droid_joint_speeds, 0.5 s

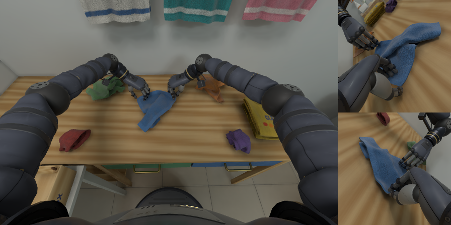R joints 72 19 -84 56 114 -60 -67, 611 -27 820, 0 7 -100, -1 100 7, 0, tips 15 43 123, 23 49 125, 4 44 123, -13 47 121, -28 49 109. L joints 74 22 -90 37 126 -76 -97, 625 158 796, -1 -4 -100, 21 98 -4, 35, tips 15 -21 125, 21 -71 125, 4 -70 125, -12 -71 121, -28 -73 109. Torso joints 655. Base. Head 0 54. Camera 121 0 1357, 58 0 -81, 0 -100 0

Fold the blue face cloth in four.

[0.00, 0.00, 0.00, 0.00, 0.00, 0.00, 0.00, 1.00, 0.000, 0.000, 0.000, 0.000, 0.000, 0.000, 0.000, 0.000, 0.000, 0.000, 0.000, 0.000, 0.000, 0.000, 0.000, 0.00, 0.00, 0.00, 0.05, -0.01, 0.02, 0.04, 0.81, 0.000, -0.013, 0.001, 0.001, 0.015, 0.000, 0.000, 0.015, 0.000, 0.000, 0.014, 0.000, 0.000, 0.017, 0.000, 0.000, 0.000, 0.000, 0.000, 0.00, 0.00]
